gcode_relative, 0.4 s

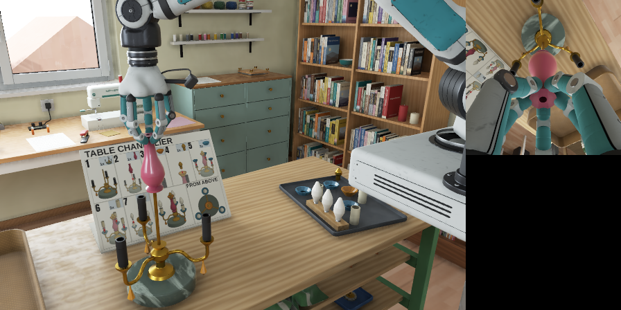R 444 524 388, 0 0 -100, 1 100 0, 19, tips 0 -16 145, 15 -5 146, 11 14 146, -11 15 147, -17 -6 147. Base. Camera -332 748 628, 82 -46 -34, -49 -87 -1

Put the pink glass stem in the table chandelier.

G91 G1 X-0.5 Y-2.0 Z-14.4 A0.0 B0.0 C0.0 S4.1
